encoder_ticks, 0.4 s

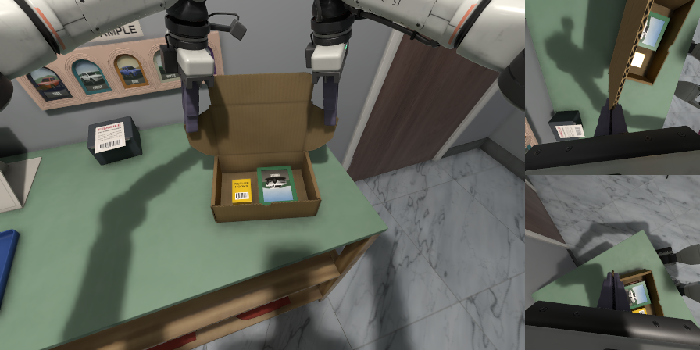R joints 98 15 -92 54 -91 104 -29, 581 -172 956, -5 -19 -98, -93 37 -3, 2. L joints 98 11 -92 54 91 -105 -21, 569 138 955, -7 19 -98, -90 -44 -2, 2. Torso joints 318. Base. Head -2 50. Camera 147 -3 1282, 64 -2 -77, -4 -100 0
3160,2213,1005,2667,1013,3231,1716,2,3162,2173,1004,2666,3082,858,1804,2,318,0,0,2048,2024,2618

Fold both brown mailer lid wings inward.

3155,2240,1021,2726,1034,3234,1947,0,3152,2199,1028,2723,3097,855,2039,0,318,0,0,2048,2024,2618
